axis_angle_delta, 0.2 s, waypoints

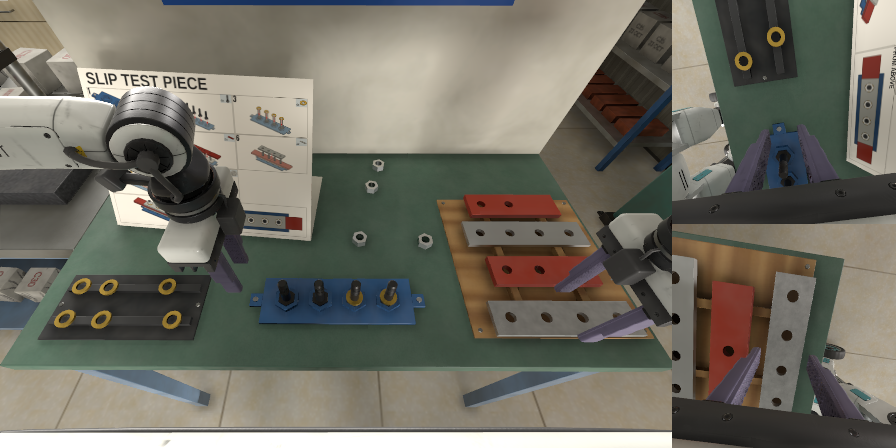R 315 -383 857, 0 0 -100, -100 0 0, 68. L 367 159 890, 0 -1 -100, 100 -1 0, 40. Base. Head 0 53. Camera 144 0 1306, 61 0 -80, 0 -100 0

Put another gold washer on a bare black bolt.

right position: 0.0 0.0 0.0; rotation: -0.99 0.16 0.03 0.1
left position: 0.4 6.3 -1.8; rotation: 0.97 0.23 0.08 0.5
